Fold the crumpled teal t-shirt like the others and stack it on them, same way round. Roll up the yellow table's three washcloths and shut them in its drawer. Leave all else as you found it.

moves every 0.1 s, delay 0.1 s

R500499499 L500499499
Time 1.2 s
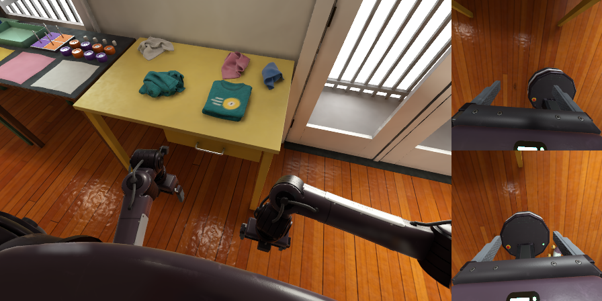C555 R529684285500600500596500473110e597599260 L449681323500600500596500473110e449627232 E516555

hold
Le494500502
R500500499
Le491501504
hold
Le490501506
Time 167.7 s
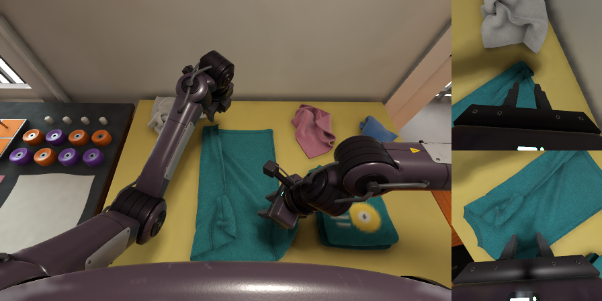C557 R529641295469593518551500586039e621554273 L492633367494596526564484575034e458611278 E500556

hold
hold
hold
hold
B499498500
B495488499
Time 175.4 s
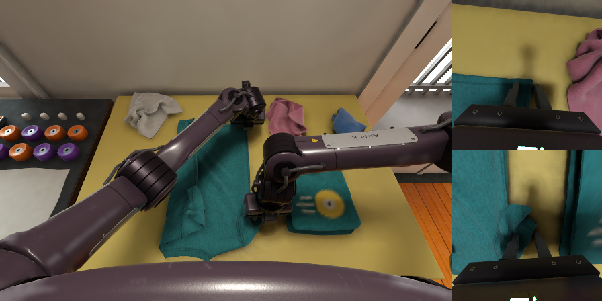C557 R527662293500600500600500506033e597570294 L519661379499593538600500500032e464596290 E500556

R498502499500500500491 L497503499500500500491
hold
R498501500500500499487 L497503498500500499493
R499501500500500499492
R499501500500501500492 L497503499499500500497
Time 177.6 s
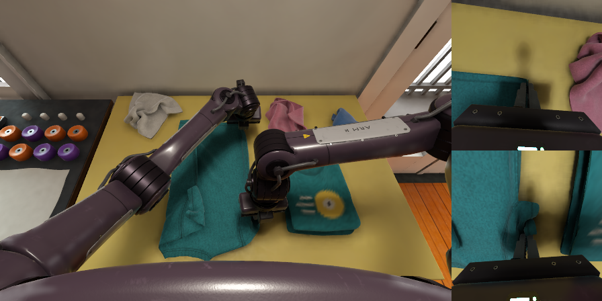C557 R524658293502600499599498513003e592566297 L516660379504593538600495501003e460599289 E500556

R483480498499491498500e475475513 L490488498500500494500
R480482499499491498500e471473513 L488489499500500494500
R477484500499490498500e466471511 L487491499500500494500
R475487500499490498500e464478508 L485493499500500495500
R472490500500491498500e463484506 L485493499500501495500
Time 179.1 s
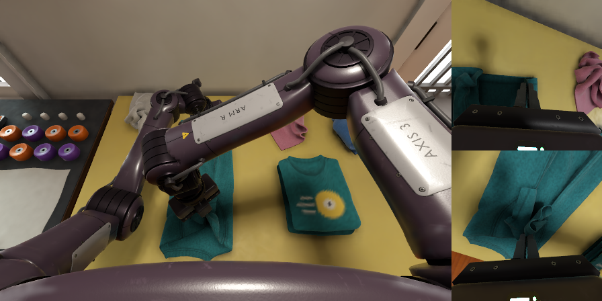C557 R486653293516599499575489565003e539549304 L495657379535586537593462500003e446611279 E500556

R495518500499492498500e483507495 L498509499500500495500
R498511499500495499500 L500505499
R500502499500498500500 L500501498500500499500
hold
hold
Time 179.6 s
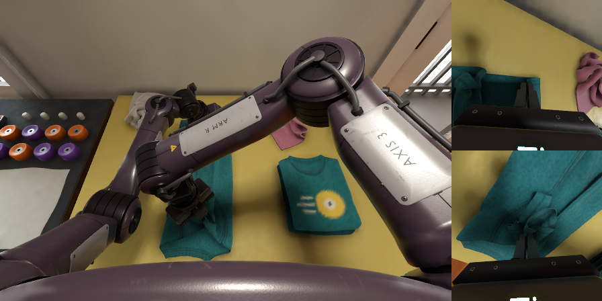C557 R485658293518598500569488571003e534550303 L495659379539584537591458500003e445612278 E500556

R501500499
hold
R501500499 L501500499
R502500499 L502500500
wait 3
R497499499 L500499498
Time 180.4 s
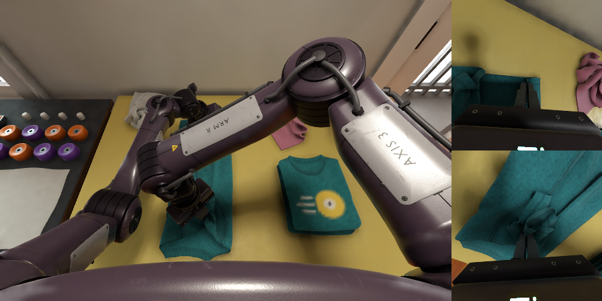C557 R485658293517598500569488571003e534551303 L495660380539584537591458500003e445612278 E500556

R494498500 L498498498
R493497500 L497498499
R492497500 L497498499
R492497500 L497497499
R494498500501500500505 L497497499500500500510
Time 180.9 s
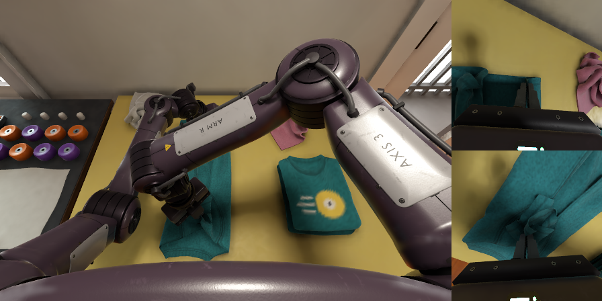C557 R481657294517598500569488571003e531551302 L493659379539584537591458500003e444612278 E500556

R496498500 L499498499500500500504
R499499499500500500509 L500498499500500500507
R500499499 L500498499
R500499499500500500515 L499498499500500500503
hold
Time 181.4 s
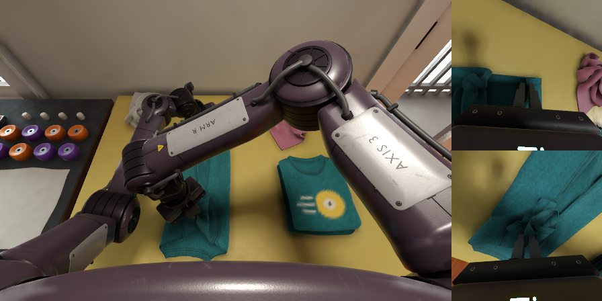C557 R480657294518598500569487571018e530551301 L492658379539584537591458500007e444612278 E500556

R500498500 L498498499500500500506
R500492500 L495494499
R500485500500500500504 L491489499501500500503
R500482500 L489486499
R500482500 L488487499500500500503
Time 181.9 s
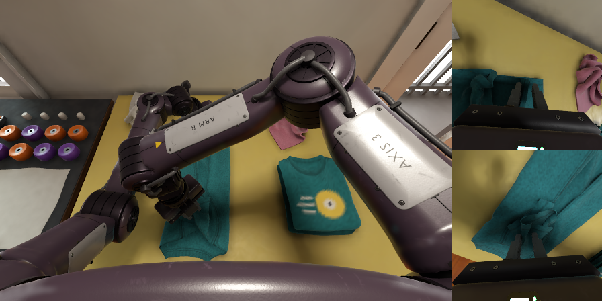C557 R479652294518598500569487571022e531548301 L489655379539584538591458500022e443612278 E500556

R500482499 L488486499
R503483500500500501505 L487487498500501501500
R513487502501497504500 L481489497499502505500
R525492503502494507500e536487509 L476490496498504509504
R531493504502493508500 L474490495498505512500
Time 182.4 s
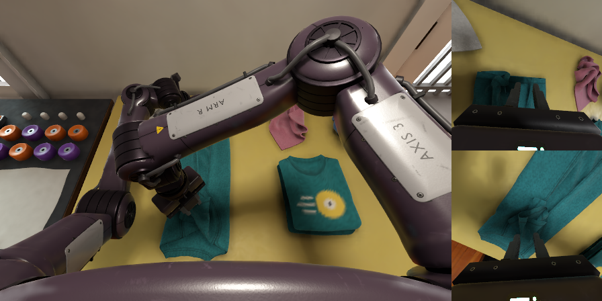C557 R483644295514599502567489573027e541542304 L480649379536586536593462499029e442610280 E500556

R532493504502493508504 L474490494498505512500
R532493503502493508500 L473490494497505512500
R531493503502493508500 L472490494497505512504
R531493504502493508500 L472489495498505511500e504491510
R531493503502493508504 L473489495498505511500e518497505
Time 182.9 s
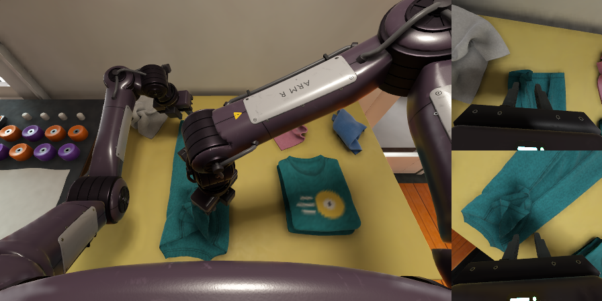C557 R498641298499600506559496581031e562538305 L466645376520593530598482491033e439606285 E500556

R531492503502493508500 L474490493497506512500e522498503
R529493503502494507500 L476491493497505511500e516497503
R517496501502497505500 L486494495499503507500
R505498500501499502500 L495497497
hold
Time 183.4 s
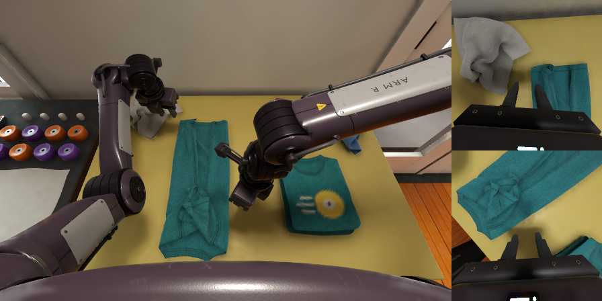C557 R512638300485598509550500587035e588536299 L452640375505596526598499483033e447605286 E500556

hold
R500500499
hold
L501497497
hold
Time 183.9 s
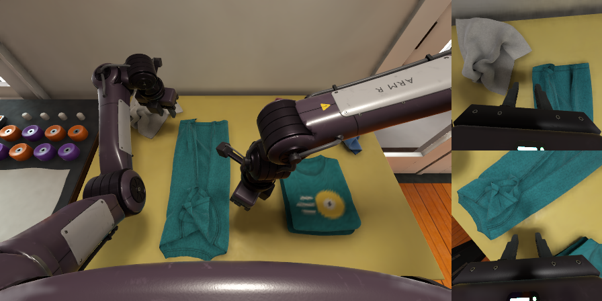C557 R512638300485598509550500587035e589536298 L452640374505597526598500483033e448605286 E500556

hold
L500498498
hold
hold
B497503500
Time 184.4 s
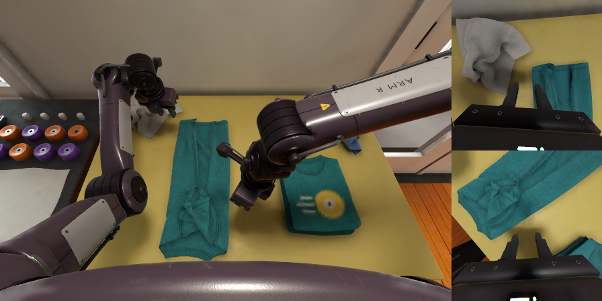C557 R512638300485598509550500587035e589536298 L452640374505597526598500483033e448605286 E500556

B488510500
L499498497500500500500 B476520500
B467529501
B462534501
L498497496 B462533501
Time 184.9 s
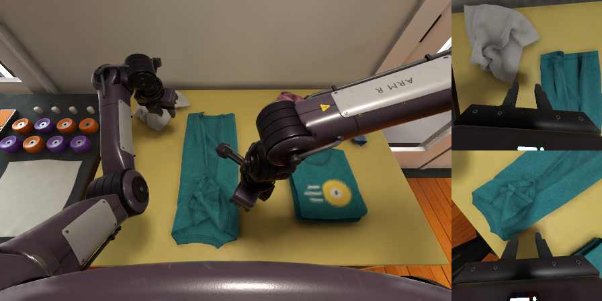C557 R512637299484598509550500587035e588536298 L452640374505597526598500483033e448605285 E500556

B468528500
B478520500
B490509500
hold
hold
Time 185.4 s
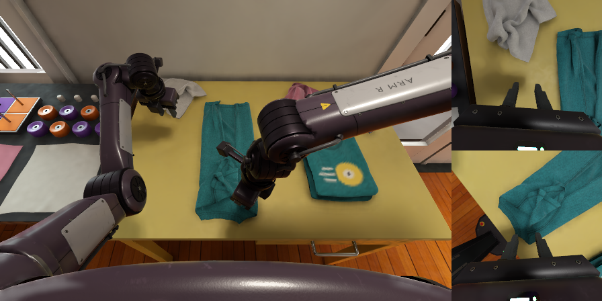C556 R513638301485598509550499587035e590537300 L453640375505597526598500482033e449605288 E500556

hold
hold
hold
hold
hold
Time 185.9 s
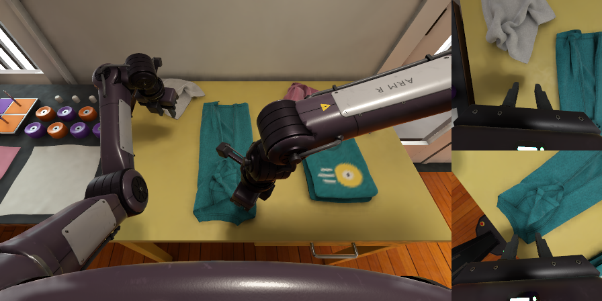C557 R512638300485598509550500587035e589536299 L452640374505597526598500483033e449605286 E500556

hold
hold
hold
L500497498
L501495500501501501500
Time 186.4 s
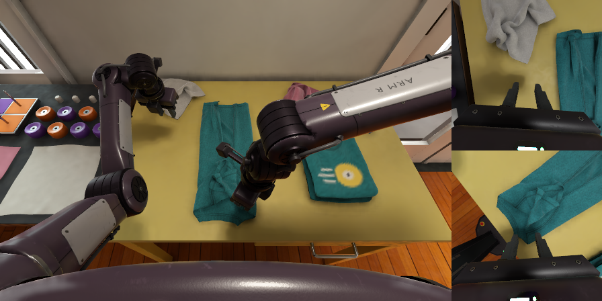C557 R512638300485598509550500587035e589536298 L452640374505597525598500483033e448605286 E500556

L502491503503502501500
L502487505504503502500
L504483507506504503500
L506479509507505503500
L509477510508506503500
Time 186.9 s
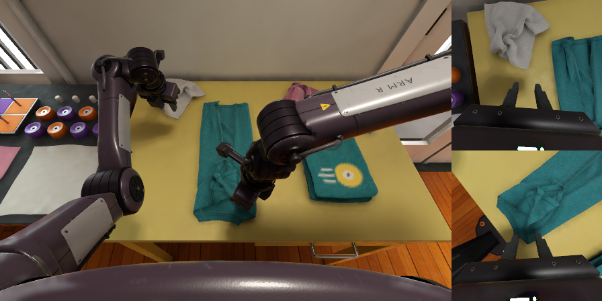C557 R512638300485598509550500587035e589536298 L454633379502594534597506476033e446603287 E500556

L512474510509507504500
L515473509510509505500e486493505
L520471509510511506500e483491507
L523473506510513506500e484491506
L528475503510514506500e484492505
